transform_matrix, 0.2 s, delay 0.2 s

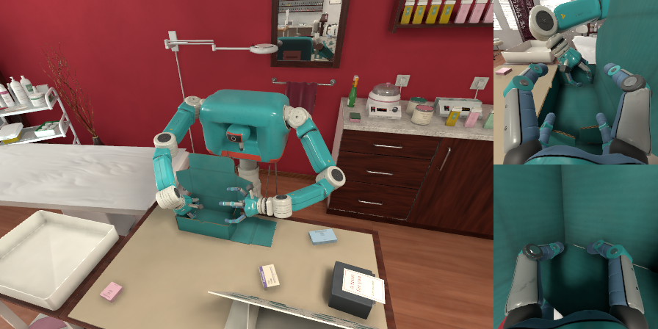R 471 -110 36, -57 -4 -82, 63 -67 -40, 48, tips 0 -32 123, 30 0 123, 0 29 123, -29 0 123. L 491 89 132, 6 -98 -17, -70 -16 69, 106, tips 0 60 123, 59 0 124, 0 -60 124, -60 0 123. Base. Camera 1163 422 817, -78 -29 -56, -32 95 -4
right matrix: 0.529 0.626 -0.573 0.471 0.743 -0.668 -0.044 -0.110 -0.410 -0.402 -0.819 0.036; gripper: 0.048; thumb: 0.000 -0.032 0.123; index: 0.030 0.000 0.123; middle: 0.000 0.029 0.123; ring: -0.029 0.000 0.123
left matrix: 0.707 -0.704 0.059 0.491 -0.082 -0.165 -0.983 0.089 0.702 0.690 -0.174 0.132; gripper: 0.106; thumb: 0.000 0.060 0.123; index: 0.059 0.000 0.124; middle: 0.000 -0.060 0.124; ring: -0.060 0.000 0.123
base: 0.000 0.000 0.000

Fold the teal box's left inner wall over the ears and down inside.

right matrix: 0.527 0.609 -0.592 0.471 0.737 -0.675 -0.037 -0.113 -0.422 -0.417 -0.805 0.032; gripper: 0.051; index: 0.033 0.000 0.123; middle: 0.000 0.032 0.124; ring: -0.032 0.000 0.124
left matrix: 0.724 -0.687 0.055 0.491 -0.082 -0.165 -0.983 0.090 0.684 0.708 -0.176 0.120; gripper: 0.119; index: 0.059 0.000 0.123; middle: 0.000 -0.072 0.119; ring: -0.066 0.000 0.122
base: 0.000 0.000 0.001
